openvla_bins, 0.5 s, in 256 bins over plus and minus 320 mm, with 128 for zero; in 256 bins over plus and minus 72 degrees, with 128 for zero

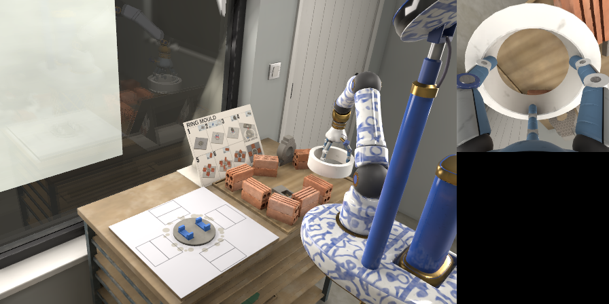R 466 22 1836, -7 88 47, -96 -20 22, 129, tips 0 -72 147, 63 36 148, -63 36 148. Base. Camera 984, 7 -88 -46

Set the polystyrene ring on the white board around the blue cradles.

89 133 98 128 128 128 255 128 128 128 128 128 128 128 128 128 128 128 128
